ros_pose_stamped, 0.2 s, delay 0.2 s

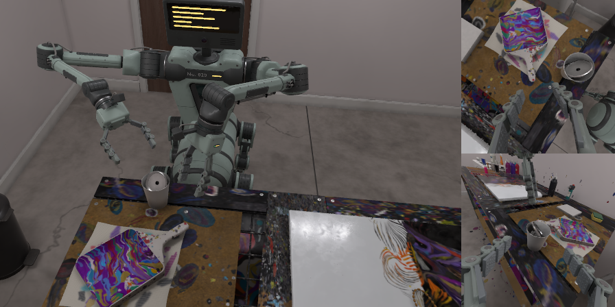R 577 -141 125, 64 63 -44, 70 -72 0, 105. L 701 40 149, 23 -24 -94, -71 -71 0, 60. Camera 1423 163 873, -76 -3 -65, -8 100 5
right_pose: {position: {x: 0.5773, y: -0.1414, z: 0.1247}, orientation: {x: -0.787, y: -0.320, z: -0.488, w: 0.200}}
right_gripper: {position: 0.1048}
left_pose: {position: {x: 0.7010, y: 0.0405, z: 0.1492}, orientation: {x: 0.911, y: -0.377, z: 0.154, w: 0.066}}
left_gripper: {position: 0.0601}

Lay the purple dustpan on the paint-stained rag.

finished: true
